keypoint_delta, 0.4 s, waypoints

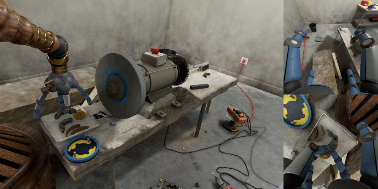R -307 487 707, 0 100 0, -57 0 82, 11, tips 0 -16 178, 116 0 177, 0 15 178, -116 0 177. L -653 -147 1238, 75 50 44, 66 -66 -37, 195, tips 0 110 179, 110 0 179, 0 -110 179, -110 0 179. Base. Camera 579, 4 48 88, 100 -8 0

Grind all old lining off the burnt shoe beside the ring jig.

R463509522501500511500500477t500507496i500500500m500489494r500500500 L500500500 B500500500
